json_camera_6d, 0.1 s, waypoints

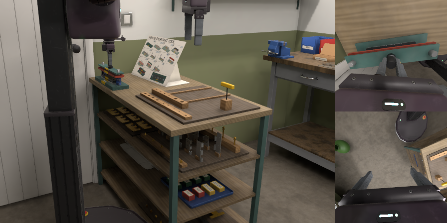R 75 -220 1023, -1 94 33, -18 -33 93, 110. L -355 -300 2102, -2 95 32, 30 31 -90, 24. Base. Camera 1361, 1 -95 -33
{"right": {"position": [0.075, -0.220, 1.023], "rotation": [-0.984, 0.047, -0.173, -0.178, -0.327, 0.928], "gripper": 0.110}, "left": {"position": [-0.355, -0.300, 2.102], "rotation": [0.954, -0.082, 0.288, 0.299, 0.313, -0.902], "gripper": 0.024}, "base": [0.000, 0.000, 0.000]}

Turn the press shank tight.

{"right": {"position": [0.075, -0.220, 1.023], "rotation": [-0.984, 0.047, -0.173, -0.178, -0.329, 0.927], "gripper": 0.110}, "left": {"position": [-0.356, -0.301, 2.102], "rotation": [0.954, -0.083, 0.287, 0.298, 0.315, -0.901], "gripper": 0.044}, "base": [0.001, 0.000, 0.000]}
